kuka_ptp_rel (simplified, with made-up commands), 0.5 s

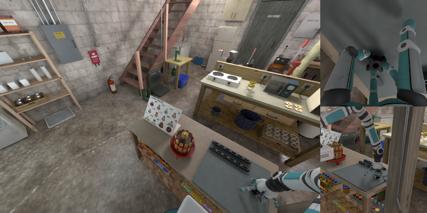R joints 17 56 98 0 26 -32, 564 -150 30, 0 0 -100, 96 26 0, 39, tips 0 -27 146, 98 -32 141, 17 23 146, -16 22 146, -102 -33 139. Torso joints 799. Base. Camera 8 241 954, 57 49 -66, 65 -76 0

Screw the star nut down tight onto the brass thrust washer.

PTP_REL {A1 -1.83, A2 -5.63, A3 3.89, A4 -0.01, A5 1.72, A6 1.84}
GRIP(24.7)
